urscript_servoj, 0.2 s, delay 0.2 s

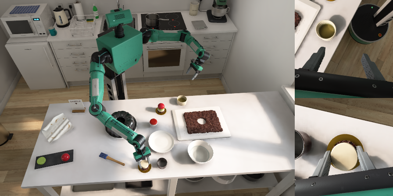R joints 59 39 -63 54 57 -64 33, 785 -459 41, 33 -10 -94, -32 -95 -1, 55. L joints 63 63 -62 96 108 -91 -82, 547 335 220, -19 -46 -87, -92 40 -1, 80. Torso joints 796. Base. Camera 1311 -909 1443, -50 47 -73, 71 71 -2
servoj([1.0384, 0.6879, -1.1002, 0.9486, 0.9970, -1.1175, 0.5704]) # right
rq_move(129) # right
servoj([1.1030, 1.0951, -1.0789, 1.6776, 1.8859, -1.5816, -1.4359]) # left
rq_move(69) # left
set_torso([0.796])
set_base([0.000, 0.000, 0.0000])

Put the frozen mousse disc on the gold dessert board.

servoj([1.0372, 0.6849, -1.1002, 0.9456, 0.9954, -1.1152, 0.5702]) # right
rq_move(133) # right
set_base([0.000, 0.000, 0.0005])
